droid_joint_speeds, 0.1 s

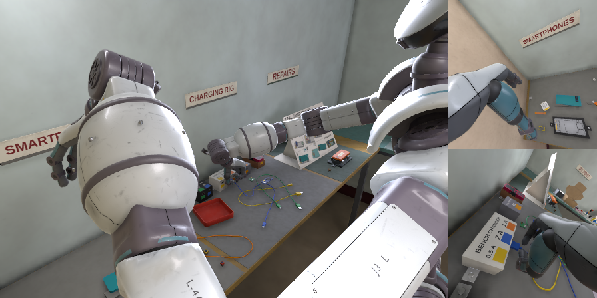R joints 64 40 -75 82 46 -113 152, 651 -356 41, -1 -3 -100, -38 -93 4, 5, tips 24 40 133, 27 76 135, 9 54 93. L joints 68 70 -36 117 63 -91 45, 621 414 488, 0 0 -100, -99 -17 1, 119, tips 22 14 152, 30 -130 154, 6 -130 154. Torso joints 558. Base. Camera 137 771 825, 41 -80 -44, -89 -46 0

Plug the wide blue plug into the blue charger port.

[0.00, -0.02, -0.03, -0.01, -0.04, -0.02, 0.02, 0.97, 0.001, 0.020, -0.002, 0.005, -0.020, 0.005, 0.000, 0.000, 0.000, 0.00, 0.00, 0.00, 0.00, 0.00, 0.00, 0.00, 0.00, 0.000, 0.000, 0.000, 0.000, 0.000, 0.000, 0.000, 0.000, 0.000, 0.000, 0.000, 0.000, 0.00]
